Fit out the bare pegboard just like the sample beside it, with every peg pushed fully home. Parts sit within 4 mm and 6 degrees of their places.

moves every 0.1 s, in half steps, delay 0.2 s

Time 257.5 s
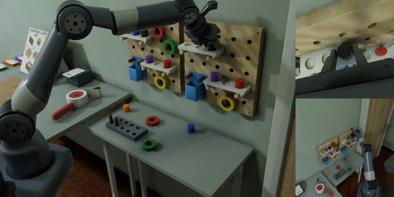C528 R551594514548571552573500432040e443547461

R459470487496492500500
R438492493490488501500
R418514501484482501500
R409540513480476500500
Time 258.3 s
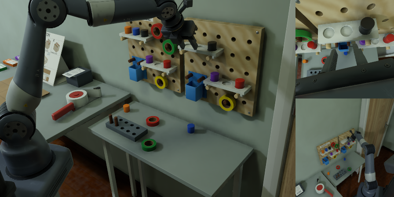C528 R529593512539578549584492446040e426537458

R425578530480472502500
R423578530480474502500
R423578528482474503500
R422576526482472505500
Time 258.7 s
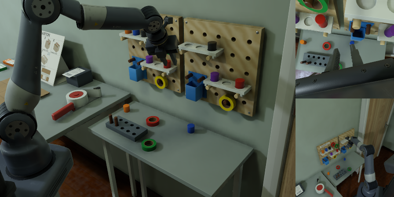C528 R510613519526587542594486469028e422535461

R422578526480472504500
R424576526482472503500
R424576526482472503500
R422580526482470505500
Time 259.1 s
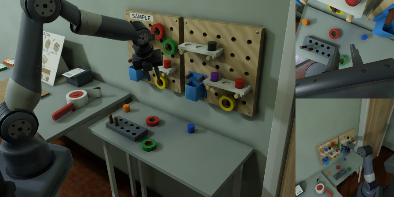C528 R492630525517593533599485492028e420536466

R422578524482470505500
R424576522482472503500
R424576524482472503500
R424578524482470505500
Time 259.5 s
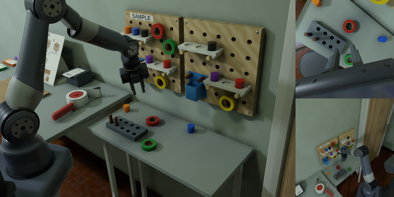C528 R477646530509597524598487513028e421538474

R424576522482470505500
R428572520484472505500
R436564519486476503500
R451550514490480503500
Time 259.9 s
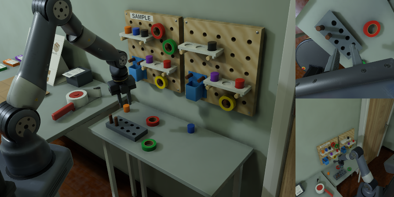C528 R459665535503600509592494539028e421544486

R467530507494488502500
R484514503498494500500
hold
hold
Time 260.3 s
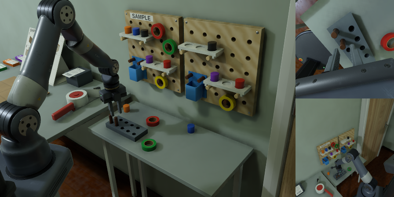C528 R448676538500600501585500553028e420550496

hold
hold
R498518496500500502500
R499536492498502502500
R500542494
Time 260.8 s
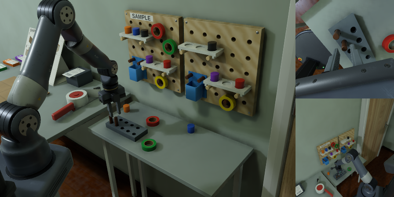C528 R447677538500600501584499553028e420550496

R500536498
R500524498
hold
hold
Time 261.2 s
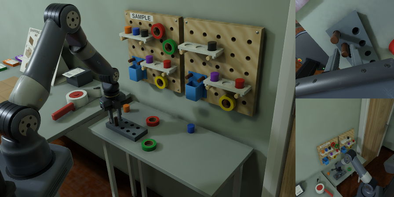C528 R447686538499600499585501553028e423555500

hold
R498498498500500500472
hold
hold
hold
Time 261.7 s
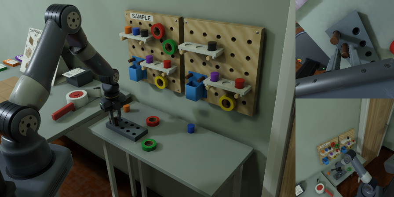C528 R447686537499600499585501553018e423556501

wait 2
R500488500
R500468500
R508454495504502498500
R523452490510504499500
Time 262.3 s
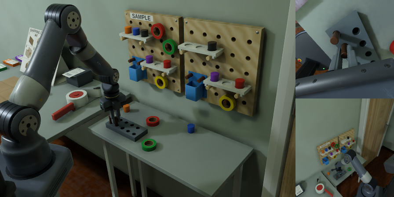C528 R447685538500600499585501553015e423555501

R546452482516508499500
R566448473522514498500
R581440467527518494500
R585440463529518494500
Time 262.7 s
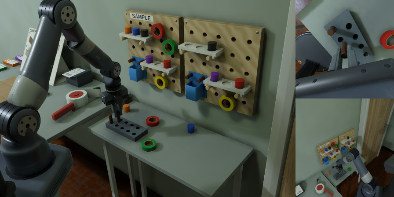C528 R452675536500600507587497550015e422549492

R587440461529518494500
R587440461529518492500
R587438461531520492500
R585440461531520492500
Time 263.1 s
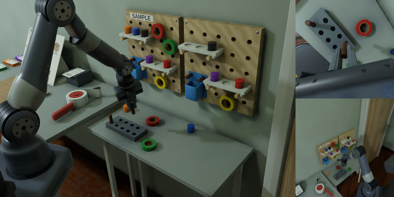C528 R471662529506596527592484535015e426542478

R588440459533518491500
R588440459533518491500
R586442459531518491500
R586440457533518491500
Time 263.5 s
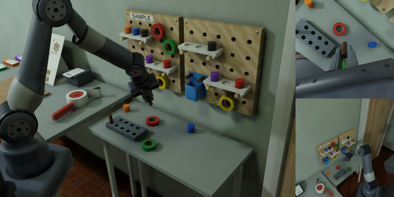C528 R490649520517586548595473516015e428539465

R584444459533518491500
R582446461533518491500
R582444459533518491500
R582444457533518489500
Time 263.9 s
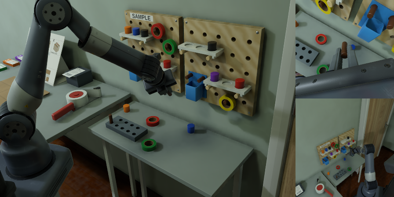C528 R509636511530571564594465495015e431539457

R580446456533516489500
R580446458533516489500
R584446459533518489500
R585446461533518489500
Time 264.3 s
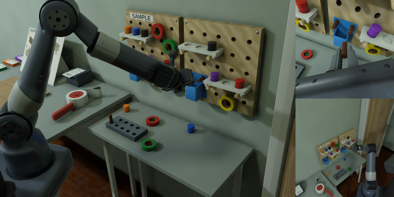C528 R528624502543550575589463474015e437542451

R585448465533516489500
R589452467533516489500
R587456473533516491500
R584458475531516491500
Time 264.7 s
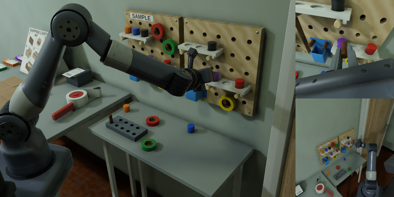C528 R547612494556527578581465453015e446548446

R572464480527512490500
R549474486519510494500
R529484492512506495500
R510492497
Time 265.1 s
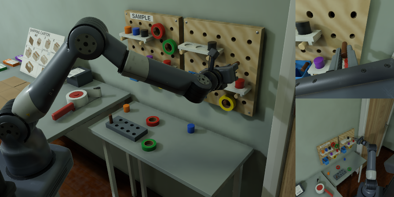C528 R566604488565505576574472438015e455558444

R500498500
hold
hold
hold
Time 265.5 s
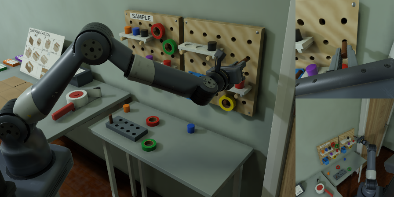C528 R570602487567500574571474435015e458560444

hold
R496498502
hold
hold
hold
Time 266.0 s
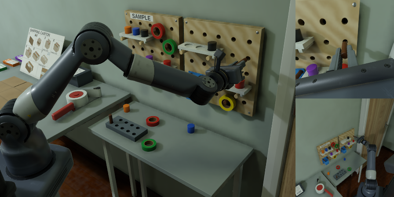C528 R570602487567500574571474435015e457560444

R505498506500502502500
R515500513500502504500
R517500517
R517500517
R516498519
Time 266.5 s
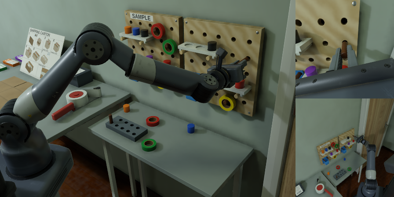C528 R572602489568501573571475434015e458561445

R518498524
R520498526
R520500526
R515498517
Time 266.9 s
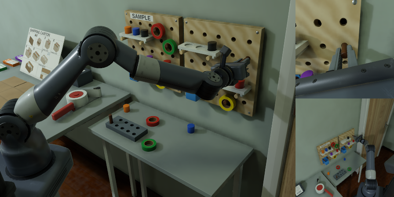C528 R576602493568501574572476435015e460564447

R507498513
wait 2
R503498508
R502498504500500500511
R500498504
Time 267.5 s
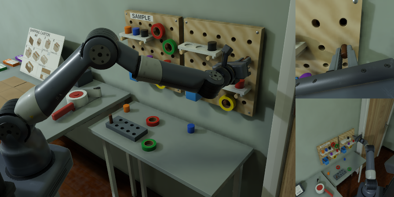C528 R577602494568501573571476434015e461566448

hold
hold
R496496498
R483496485
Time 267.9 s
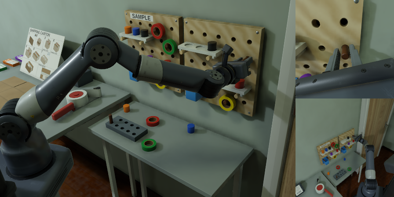C528 R577602495568501574572476435026e461565448

R470498471
R462502469
R458512474496498504500
R447530486491496507500
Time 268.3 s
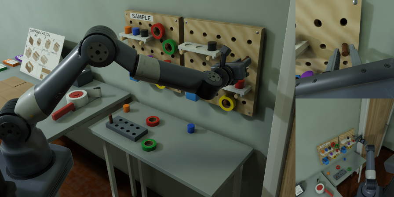C528 R574602492568501573571476434026e459563447

R438550497485494513500
R431566508481492516500
R426574516481490516500
R424578518480490518500
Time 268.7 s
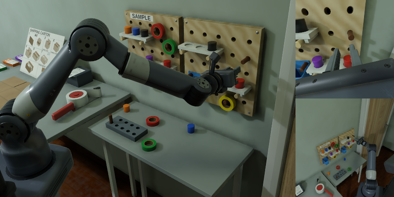C528 R563609488566510575574476438026e454557444

R422580518478492518540
R424574516478492518540
R422578518478490518540
R422578518478490518540
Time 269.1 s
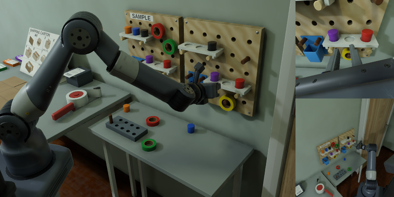C528 R547626491558529576581477446028e450552446

R422580516478490518534
R422576516478490518500
R420576516478490518500
R423574514478492518500
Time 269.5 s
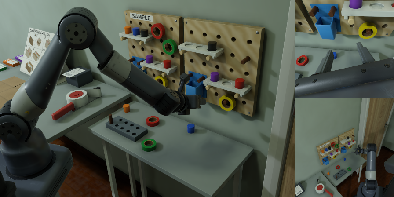C528 R530643494548549573588480456064e448550448

R421576514478492518500
R421576514480492518500
R421576512480490518500
R421576512478490518500
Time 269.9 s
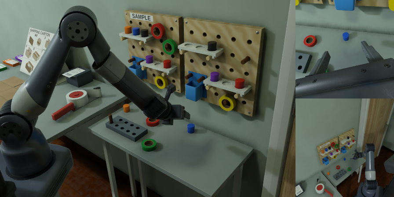C528 R513660497535566566593486465080e448550453

R421572512479492516500
R425568512481492516500
R433560509485492515500
R449546506489494511500
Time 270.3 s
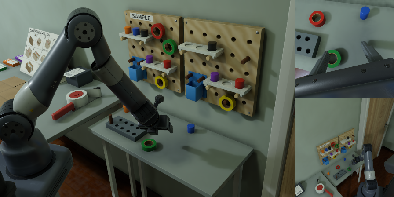C528 R495677500521579557596494473080e450553459

R468530503491496507500
R482514503
hold
hold
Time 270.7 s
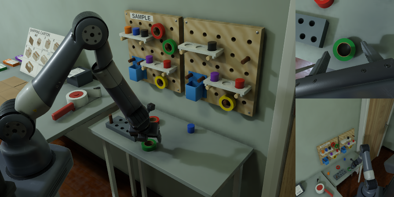C528 R485687501512586550597499477080e452557464

hold
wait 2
R502500498
hold
hold
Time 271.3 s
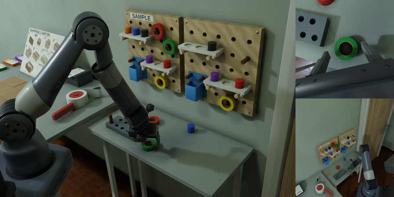C528 R483688501511586549598500478080e452557465

hold
R498512504
R497526508498500502500
R499530508
R501526508
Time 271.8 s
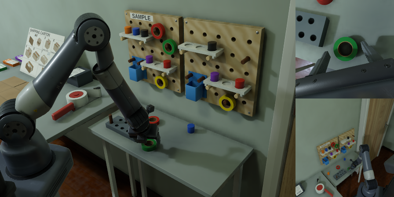C528 R483690502511586549598500478080e453558465

R502516504
hold
hold
hold
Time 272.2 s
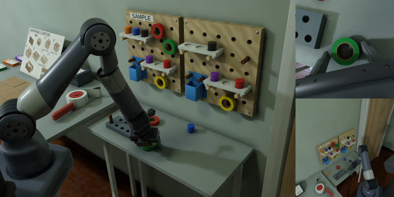C528 R484695503511587548598500478080e456563467

R498498500500500500460
R498498500500500500460
R498500500500500500460
R500500500500500498460
R500500500500500498490
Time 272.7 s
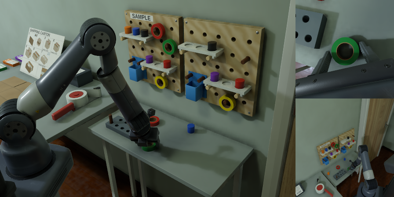C528 R484694503511587548598500478068e456563467

R500500500500500500490
R502492500502500500490
R506474498502500498500
R518456497508502495500
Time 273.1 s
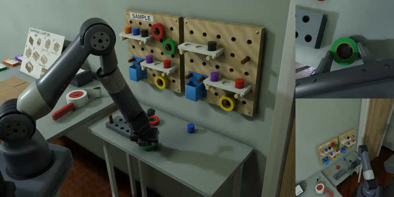C528 R484694503511587548598500478062e456563467

R537444495517502489500
R557436491523502486500
R571428490528504482500
R577424488530504480500
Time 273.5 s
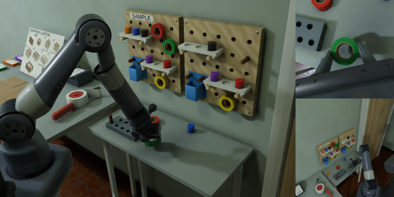C528 R488686502515583554597498477062e453558463

R575426488532504479500
R575424486532506479500
R571426486530506478500
R569426486530506478500
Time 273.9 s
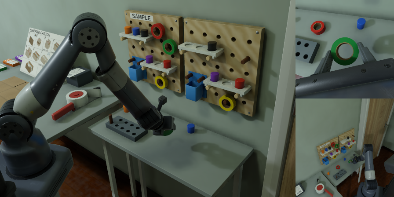C528 R505670500527566570596490473062e453556454

R569426486532506479500
R569426486532504477500
R567428485530504476500
R566426483530506478500
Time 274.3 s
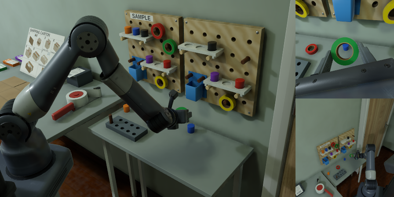C528 R521654497539543581592482465062e455557448

R562428483530506478500
R562428483530506478500
R562426483530506476500
R562426483530506476500
